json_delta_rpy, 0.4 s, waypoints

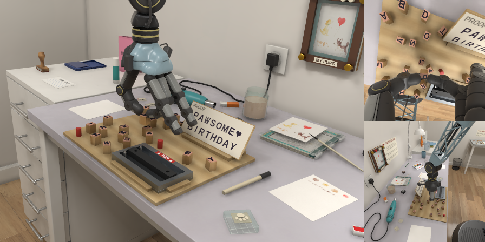R 595 -76 75, 0 -1 -100, 21 -98 1, 12, tips 0 -20 158, 30 114 166, 0 16 160, -30 113 166. Base. Camera 75 -712 399, 66 65 -38, 72 -70 5

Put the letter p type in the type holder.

{"arm": {"position": {"x": -25.5, "y": -75.8, "z": 0.6}, "rotation": {"roll": 0.0, "pitch": 0.0, "yaw": 30.5}, "grip": 0.00, "thumb": {"thumb_x": 0.0, "thumb_y": 2.2, "thumb_z": -0.9}, "index": {"index_x": 0.0, "index_y": 2.9, "index_z": -2.0}, "middle": {"middle_x": 0.0, "middle_y": -3.2, "middle_z": -0.8}, "ring": {"ring_x": 0.0, "ring_y": 3.8, "ring_z": -3.2}}}
